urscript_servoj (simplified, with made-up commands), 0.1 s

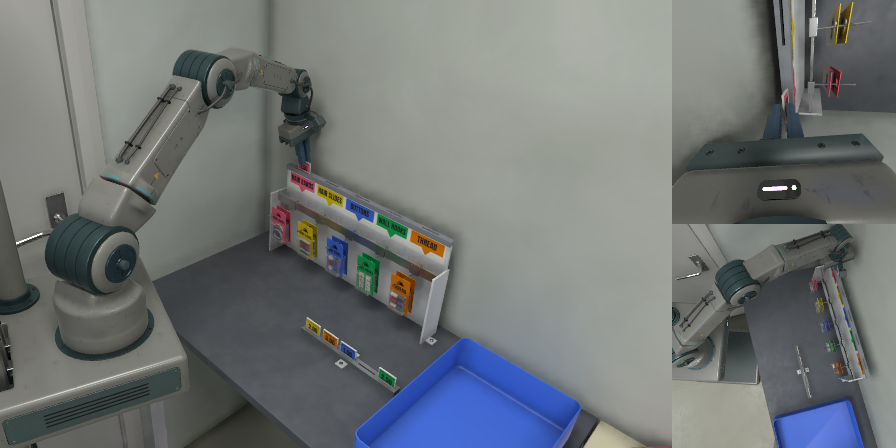R joints -35 49 -1 61 -4 57 108, 651 383 303, 23 7 -97, -92 -30 -24, 7. Torso joints 609. Base. Camera -15 -847 906, 47 73 -50, 86 -50 8
servoj([-0.6053, 0.8486, -0.0139, 1.0631, -0.0747, 0.9989, 1.8910])
rq_move(239)
set_torso([0.609])
set_base([0.000, 0.000, 0.0000])

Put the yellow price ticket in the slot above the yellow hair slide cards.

servoj([-0.6152, 0.8160, -0.0256, 1.1010, -0.0859, 0.9524, 1.9008])
rq_move(235)
set_base([0.000, 0.000, 0.0003])
